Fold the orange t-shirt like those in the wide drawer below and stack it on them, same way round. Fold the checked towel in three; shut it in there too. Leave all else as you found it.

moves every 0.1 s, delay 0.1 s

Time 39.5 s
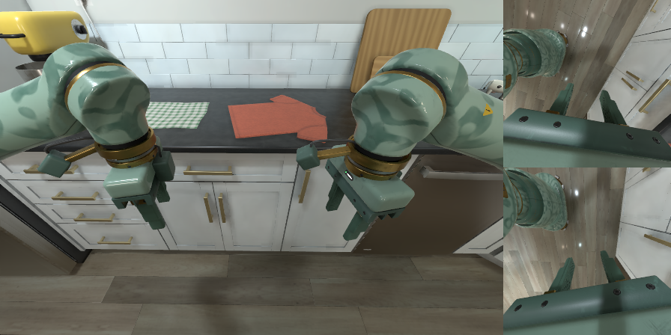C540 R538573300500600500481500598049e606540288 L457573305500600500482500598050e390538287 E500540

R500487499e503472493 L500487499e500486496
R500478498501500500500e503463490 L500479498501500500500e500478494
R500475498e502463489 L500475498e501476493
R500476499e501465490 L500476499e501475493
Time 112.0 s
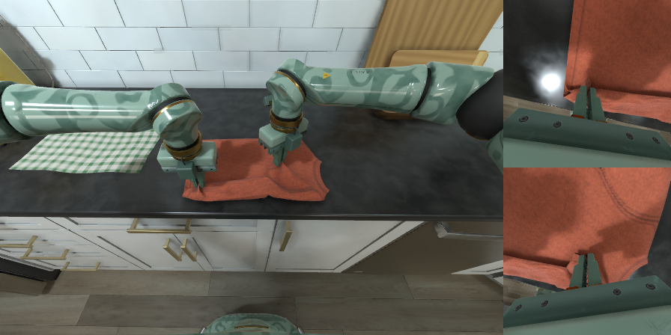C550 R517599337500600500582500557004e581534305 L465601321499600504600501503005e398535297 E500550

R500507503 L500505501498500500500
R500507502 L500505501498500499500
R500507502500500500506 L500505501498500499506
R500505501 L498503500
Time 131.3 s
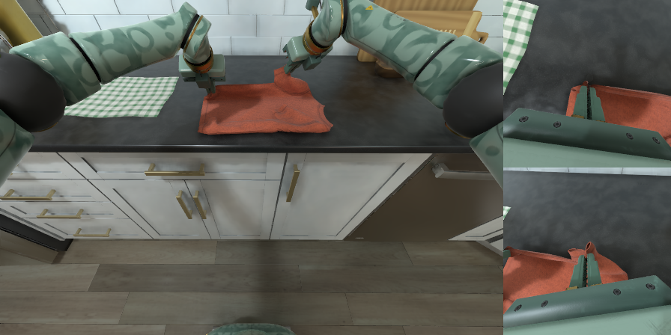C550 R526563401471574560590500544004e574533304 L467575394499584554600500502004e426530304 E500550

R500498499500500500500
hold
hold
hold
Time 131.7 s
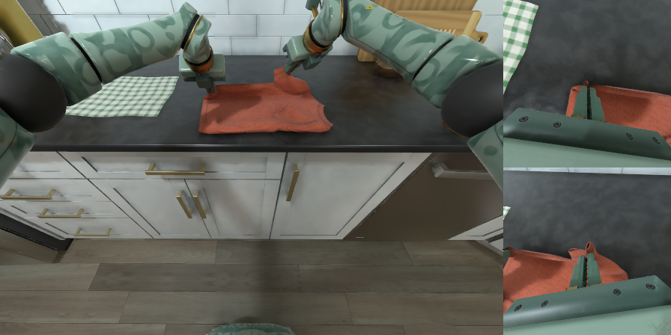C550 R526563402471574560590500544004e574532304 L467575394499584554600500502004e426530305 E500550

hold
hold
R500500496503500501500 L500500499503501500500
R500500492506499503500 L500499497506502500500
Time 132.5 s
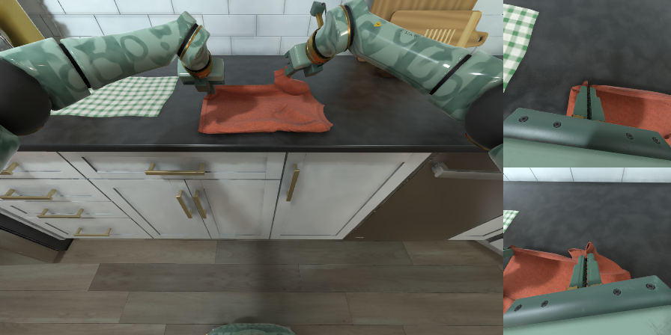C550 R526563397466565568589500545004e587538301 L466575393501578563600500499004e418531303 E500550

R500499490508499504500 L500499497506503499500
R500500490508499504500 L500499497507502500500
R500502490507498504500 L500500496506502500500
R500503490507498504500 L499500496506503500500
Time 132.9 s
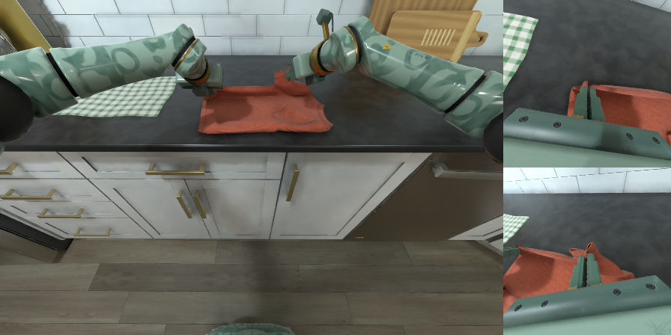C550 R526564393461554574588500547004e595543297 L467575391504571570600500495004e413533302 E500550

R499504490507499504500 L500500496506503500500
R499504490508499505500 L500500496506503499500
R500504490508499505500 L500500497505503499500
R500504490507498504500 L500500497505502500500
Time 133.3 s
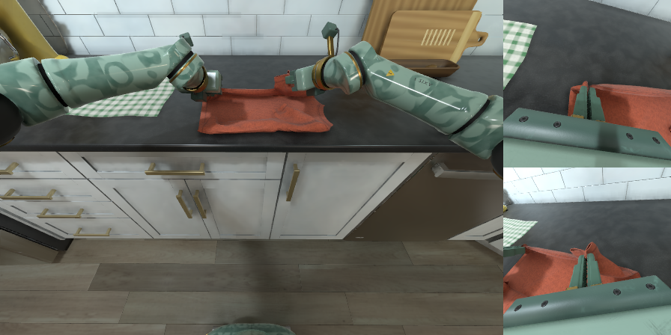C550 R526565389456542579588500548004e600550293 L466576390508565576600500490004e408535300 E500550

R500504490507498504500 L500500496506502500500
R500504489507499504500 L500500495506503499500
R500504489508499504500 L500501495505503499500
R499505488508498505500 L499501496505502499500
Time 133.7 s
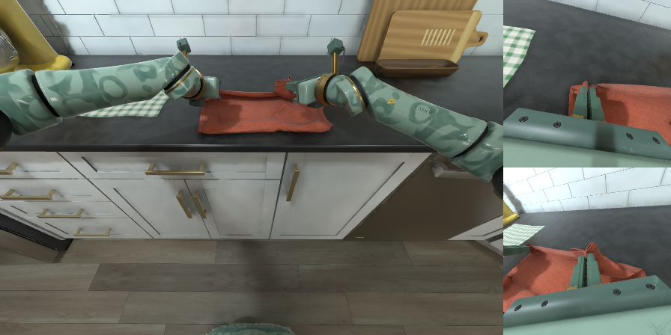C550 R526567385452531582587500550004e604559288 L467576388511559580599500486004e404537298 E500550

R499506488508498505500 L500500496505501499500
R498505488508498505500e496540483 L500500495505501500500
R499505488508498505500e489550479 L500501495505502500500e495494497
R501506490507499504500e488544479 L500501495504502499500e496487498
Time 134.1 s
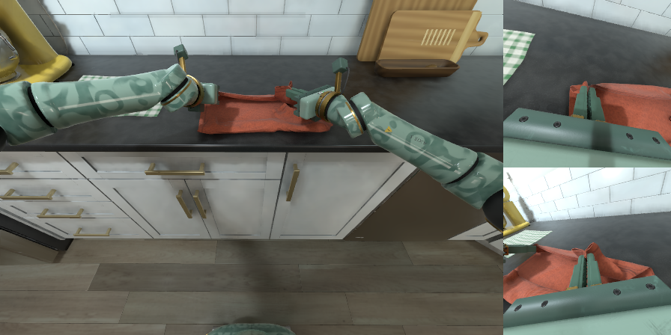C550 R526570380448517584585500553004e603575280 L467577386513552584599500484004e402538297 E500550

R501503494505500503500 Le498491499
hold
R500499499
hold
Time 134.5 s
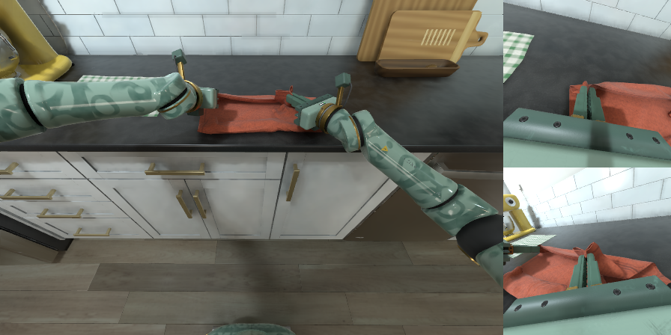C550 R526571378447510584585500553004e601581277 L467577385515550585599500483004e401535297 E500550

hold
hold
L500500499
L500499498
hold
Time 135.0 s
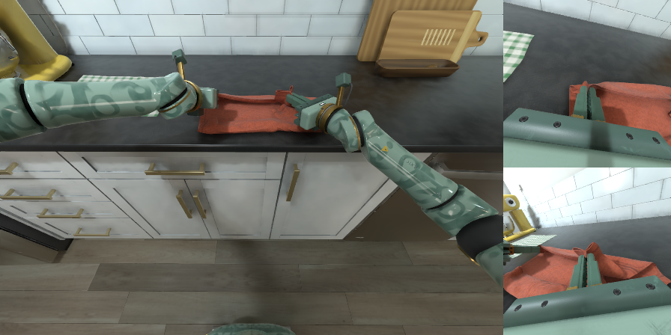C550 R526571377447510584585500553004e601581277 L467577385515550585599500483004e401535297 E500550

hold
hold
R500500496 L500500498
R500500492499500499500 L500500496
R500501490e500506494 L500500495499500500500
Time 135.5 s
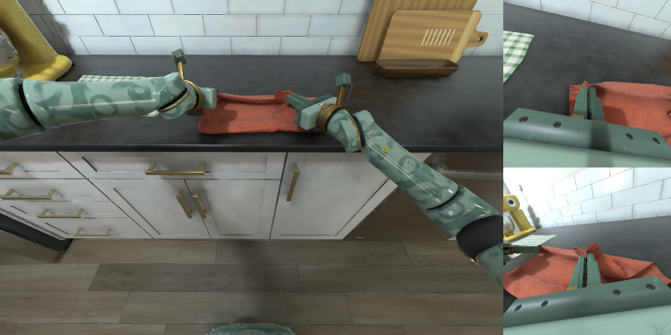C550 R526571376447511584585500553004e602581276 L467577384515550585598500483004e401535296 E500550

R500501490499500499508e499508493 L500499495498500500509
R500500490e500506494 L500499495
R500499491498500499512e501504496 L500500495499500501519
R500499491e501503496 L500500495
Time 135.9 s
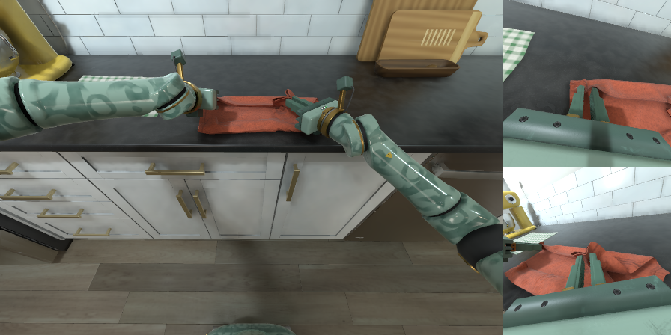C550 R526572372448513584585500553024e602584274 L467577383515552584599500483025e400534296 E500550

R500498490498500499503e501502497 L500498494499500500500
R501494489495501497500e504495501 L500492491495499501500
R501490487492501495503e507486507 L500488488492499501505
R502488486490501494500e508481510 L500486486490499501500
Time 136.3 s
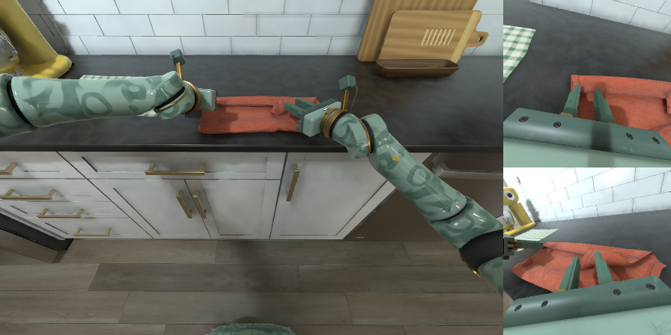C550 R526570368449520584585500552030e604582274 L467575379513556581599500484030e400530296 E500550

R502488486490501494503e508479511 L499486486490498502503
R502488486490501494500 L499485486490498502500
R502489486491501494500 L500487487491499501500
R501492491494501496500 L501491491494500501500
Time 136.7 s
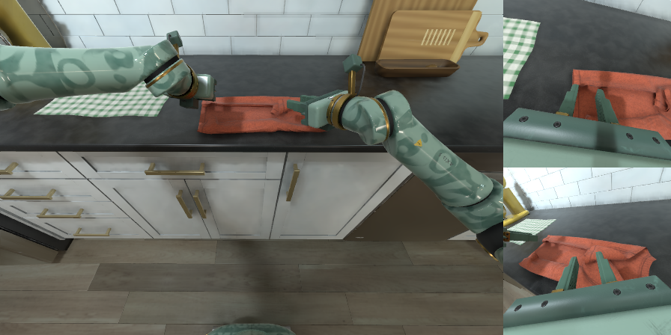C550 R527565362453537580586500551033e607573278 L466569374510568573599500486033e400523295 E500550

hold
L500500500
hold
hold
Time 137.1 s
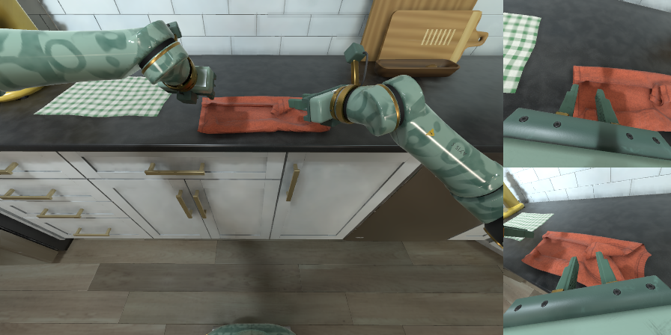C550 R527564360454541579586500550033e607571279 L466568372510571570599500486033e401522295 E500550

hold
L499499500
hold
L499499500
hold
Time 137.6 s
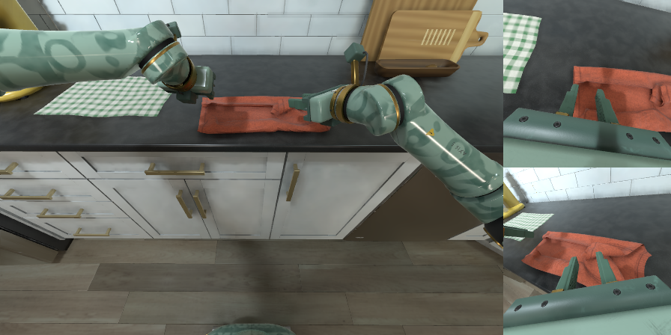C550 R527564360454541579586500550033e607571279 L466568372510571570599500486033e401522295 E500550

hold
R498499497498497493500 L497498495497499500500
R497499494495495487497 L494497489493498501500
R496498493494494484500 L493497487491498501500
R496498493494493484500 L493497487491498501500
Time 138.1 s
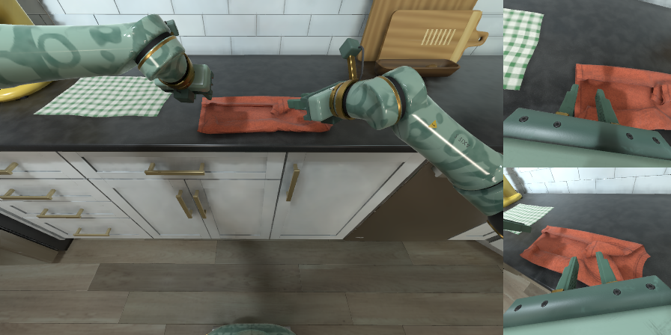C550 R526564359456550575583491555030e607564284 L464567370508575565599500488033e400520294 E500550

R497498493494493484500 L493497488492498501500e500490497
R497497493494493484500 L493497488492499501500e500490497
R497497492494494484500 L493497487491499501500
R497498493494494484497 L493497487491498500500
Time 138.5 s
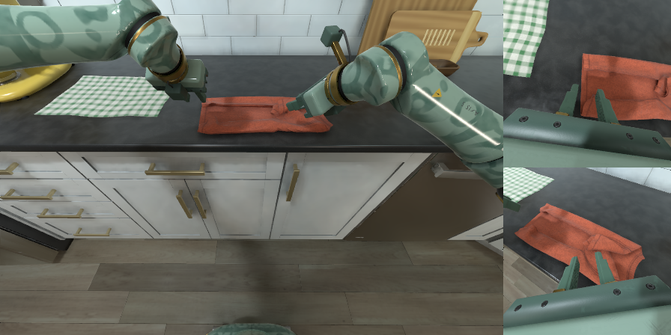C550 R525563356463566565573477564030e604553290 L461566365505583555600500490033e399516292 E500550

R497497493494493484500 L493496488491498500500
R498497493494494484500 L493496488492498501500
R498497493494494484500 L493497487492498501500
R498496493494494484500 L493497487491498501500
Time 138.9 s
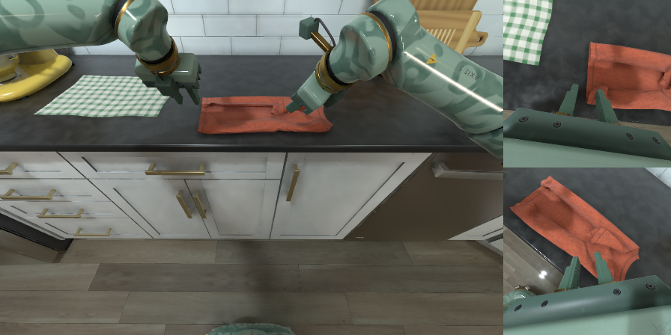C550 R524563353476580556559467573027e598541295 L458565359503590544600500493033e399514291 E500550

R498496493494493484500 L493496487491498501500
R498496493494493484497 L493496487491499501500
R498496493494494484500 L493496487491499501500
R498496494495493484500 L493496488492498501500
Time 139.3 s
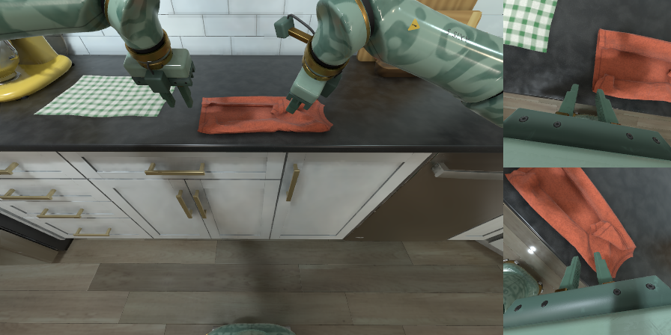C550 R523561350492588546542461582024e591530299 L455564354501595531600500496033e399511290 E500550

R498498494496489489500 L495498490494499501500
R498500495497485494500 L498499492495500500500
R498502496497483496500 L499499494496499500500
R497502496497483496500 L498499494497499500500
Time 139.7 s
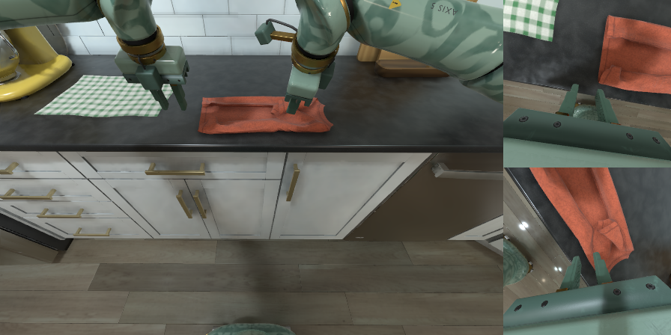C550 R522561348497592540520461590024e589526299 L453563350500597523600500497033e399510290 E500550

R497501495497483497500 L498500493497500500500
R497501495497483497500 L498500493496500500500
R498502496497482496500 L498499494496500500500
R497502496497482496500 L498499494496500500500
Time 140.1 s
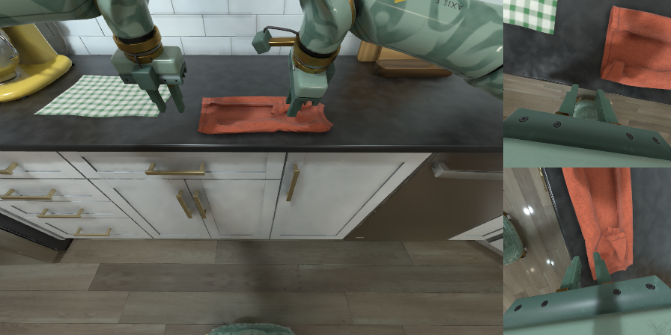C550 R520562346492594534493465593024e589525299 L452563347500598517600500498033e398510289 E500550

R497501495498483497500 L498500494496499500500
R498501495498483497497 L498500493496499500500
R498501495497483496497 L498499493497500500500
R498501495497483496500e498501501 L498499494497500500500
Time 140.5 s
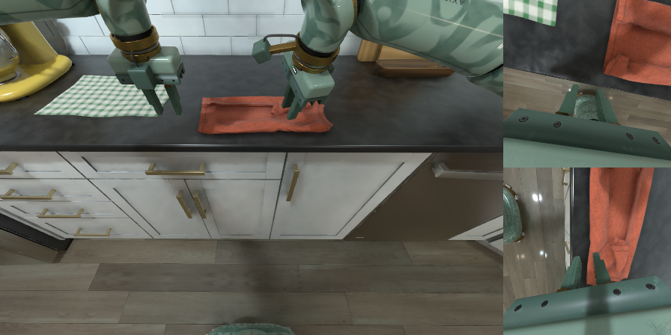C550 R519563344489596527462471588021e589524298 L451563344500599511600500498033e398510289 E500550

R498501495497483496500 L498499494496500500500
R498502496497483496500 L499499494496500500500
R498502496497483496500 L498500493496500500500
R498502495497483496500 L498500493496499500500
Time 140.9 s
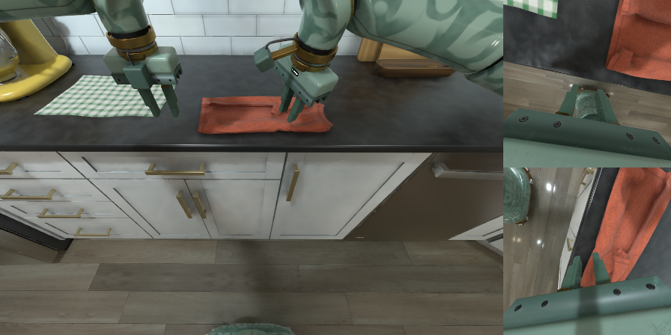C550 R518564343489597521442476578021e588524299 L450563342500600506600500498033e398509289 E500550

R498501495498483496500 L498499494497499500500
R498501495498483497500 L498499494497500500500
R498501495497483497500 L498499493496500500500
R499502495497483496500 L498500493496500500500
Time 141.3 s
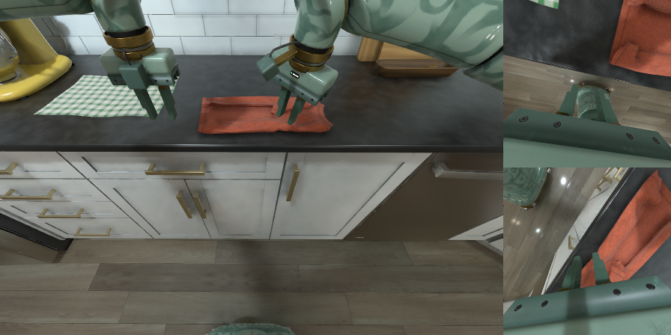C550 R517565341489598514422483560021e586522299 L449563340500600501600500499033e398509289 E500550

R499502495497483496500 L498500494496500500500
R498501495497483496500 L498499494496500500500
R498501495497483496500 L499499494496500500500
R499501496497483496500 L498499493496499500500
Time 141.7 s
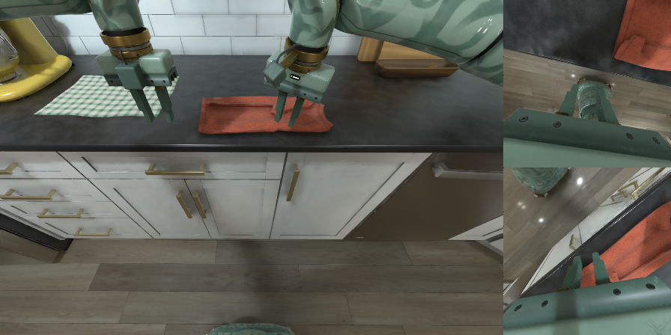C550 R517566339493599507408490538021e583520300 L449563337500600494600500499033e398509288 E500550

R499501496498483496500 L498499493497499500500
R499501495498482496500 L498499494497500500500
R499501495497482496500 L498499494496500500500
R499501496497484497500 L498499494496500500500
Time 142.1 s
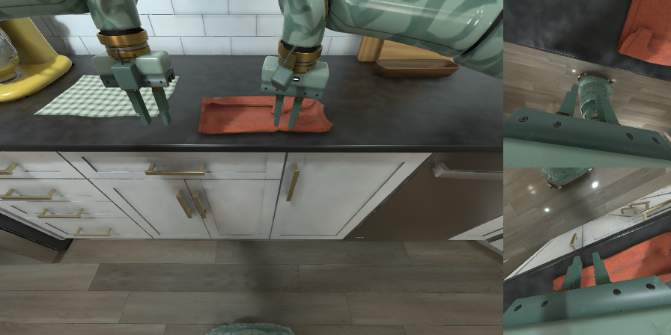C550 R516566337498600502401497511021e580517300 L448563334500599489600500500033e398509288 E500550

R500501497498491498500
R500499499
hold
hold
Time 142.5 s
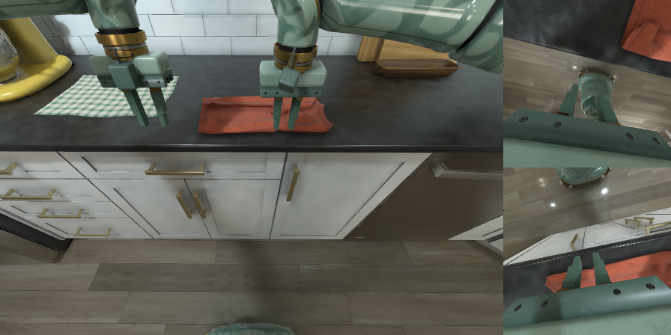C550 R516567336500600500400500500021e579516300 L447563333500599486600500500033e398509288 E500550

hold
B501500500
B503500500
B505499500
B506499500
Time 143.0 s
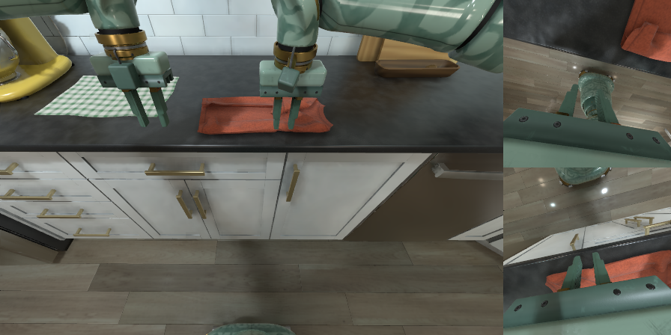C550 R516567337500600500400500500021e579516301 L447563333500599486600500500033e398509289 E500550

B508498500
B510498500
B511498500
B513498500
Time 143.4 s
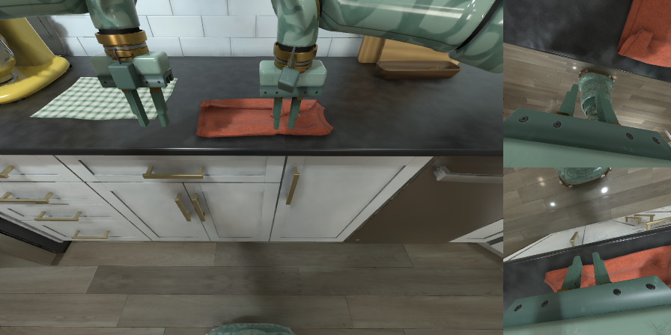C550 R516567337500600500400500500021e579516301 L447563333500599486600500500033e398509289 E500550

B515498500
B516497500
B517497501
B518497501
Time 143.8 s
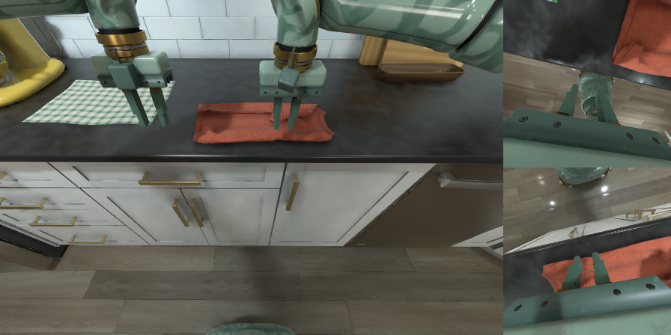C550 R516567336500600500400500500021e579516301 L447563333500599486600500500033e398509289 E500550

B519497500
B520497500
B521496500
B521496500
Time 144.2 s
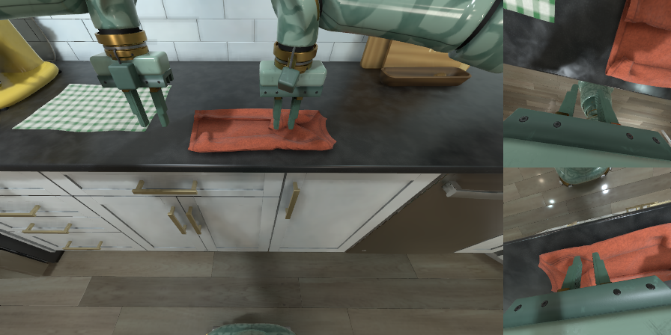C550 R516567337500600500400500500021e579516300 L447563333500599486600500500033e398509288 E500550

B521496500
B521497500
B521497501
B521496501
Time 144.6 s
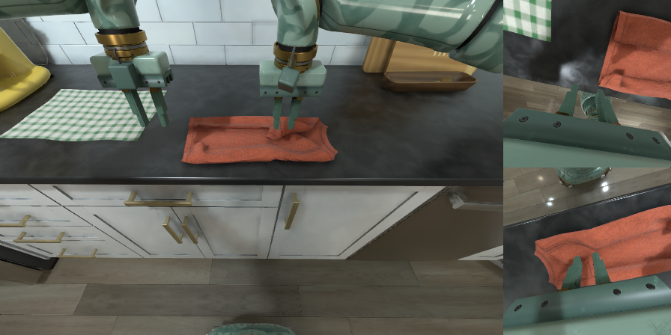C550 R516567336500600500400500500021e579516301 L447563333500599486600500500033e398509289 E500550

B521496500
B520497500
B519497500
B519497500
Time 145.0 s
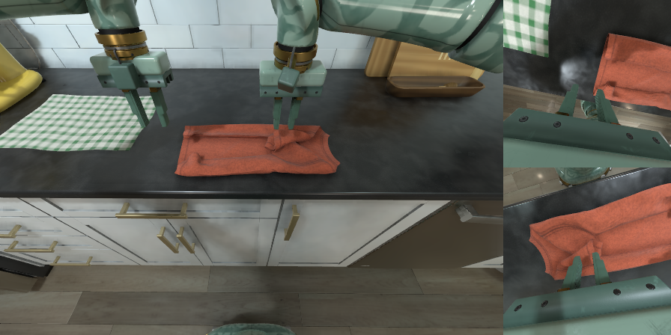C550 R516567336500600500400500500021e579516301 L447563333500599486600500500033e398509289 E500550

B518497500
B517497500
B515497500
L500499498 B514498500
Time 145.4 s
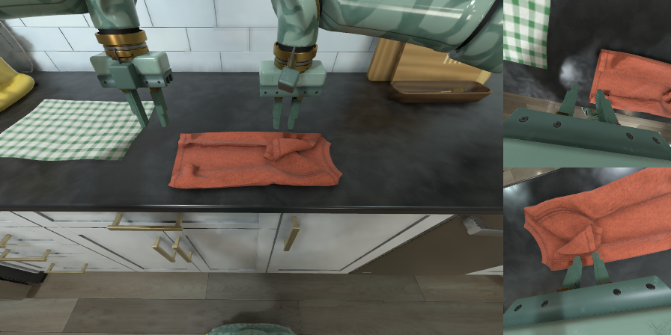C550 R516567336500600500400500500021e579516301 L447563333500599486600500500033e398509289 E500550

B512498500
B511498500
B509498501
B507499500
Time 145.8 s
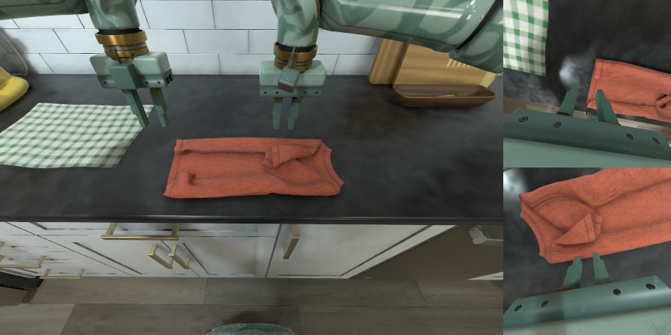C550 R516567336500600500400500500021e579516301 L447563333500599486600500500033e398509288 E500550

B506499500
hold
B502500500
hold
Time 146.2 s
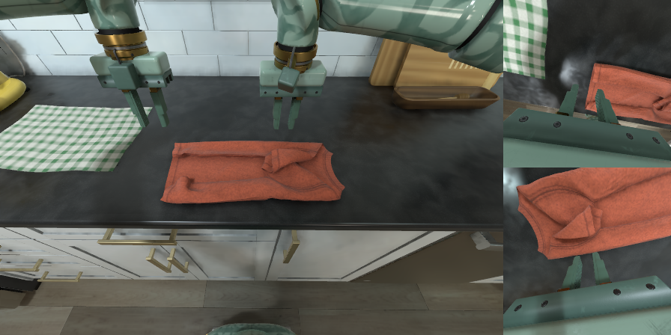C550 R516567336500600500400500500021e578516300 L447563333500599486600500500033e398509288 E500550

hold
hold
R500500499
R500506497
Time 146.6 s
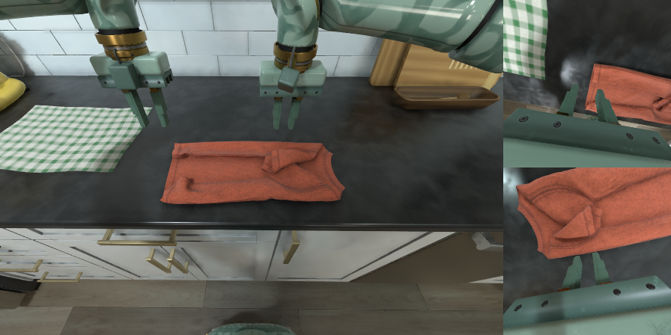C550 R516567336500600500400500500021e579516300 L447563333500599486600500500033e398509288 E500550

R501512494
R501515493
R501515494
R500514494
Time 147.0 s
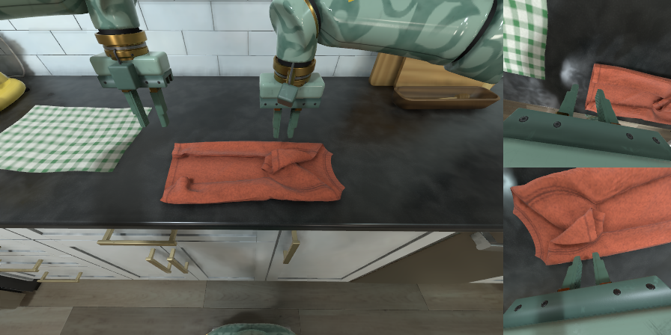C550 R516573334500600500400500500021e580520301 L447563333500599486600500500033e398509288 E500550

R500513494
R501510495
R501507497
R500506498
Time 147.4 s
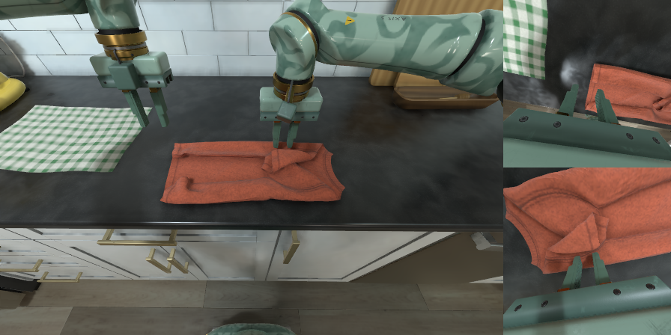C550 R516578332500600500400500500021e582523301 L447563333500599486600500500033e398509288 E500550

R500504498
R501502494
R502500490
R502498489
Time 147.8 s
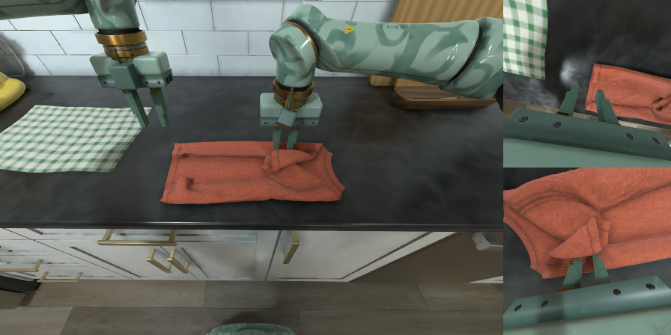C550 R517579330500600500400500500021e583523301 L447563333500599486600500500033e398509288 E500550

R502498489
R502498488500500500497
R502498488500500500496
R503499488
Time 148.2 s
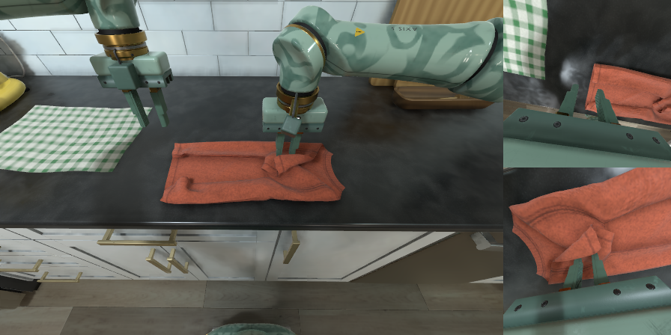C550 R518579325500600500400500500017e586523300 L447563333500599486600500500033e398509288 E500550

R503499488
R503498489
R503498489
R502499488
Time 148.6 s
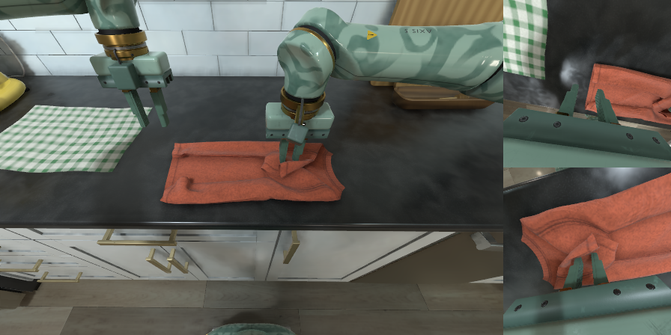C550 R519578320500600500400500500017e588523299 L447563333500599486600500500033e398509288 E500550

R502499488500500500503
R503498488
R503499488
R503500488
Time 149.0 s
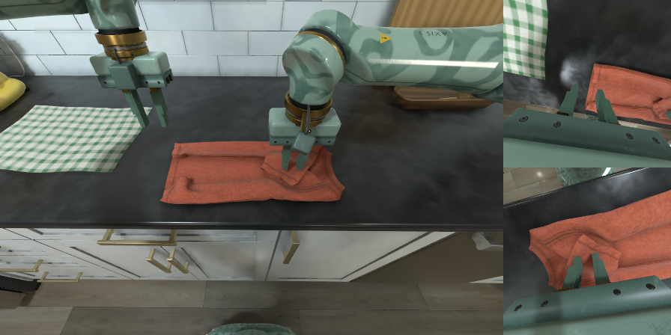C550 R520578315500600500400500500020e591523298 L447563333500599486600500500033e398509288 E500550

R503500488
R503500488
R503501487
R502501487
